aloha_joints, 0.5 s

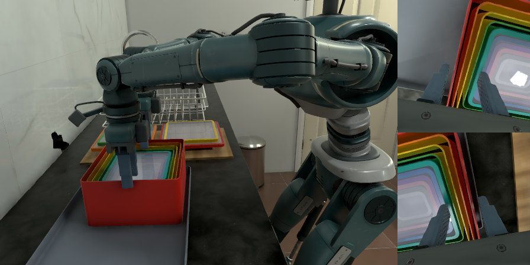R joints 93 -7 -94 53 -85 89 62, 519 82 114, 0 0 -100, -3 -100 0, 43. L joints 105 46 -111 84 -78 82 33, 526 287 115, -1 0 -100, -3 -100 0, 42. Torso joints 395. Base. Camera 394 890 415, -2 -94 -33, -100 3 -3
[1.841, 0.807, -1.944, 1.463, -1.363, 1.425, 0.577, 0.39, 1.630, -0.131, -1.636, 0.927, -1.479, 1.550, 1.080, 0.39, 0.395, 0.000, 0.000, 0.000]

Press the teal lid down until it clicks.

[1.826, 0.801, -1.945, 1.460, -1.368, 1.414, 0.577, 0.39, 1.618, -0.142, -1.643, 0.914, -1.486, 1.539, 1.082, 0.39, 0.395, 0.000, 0.000, 0.000]
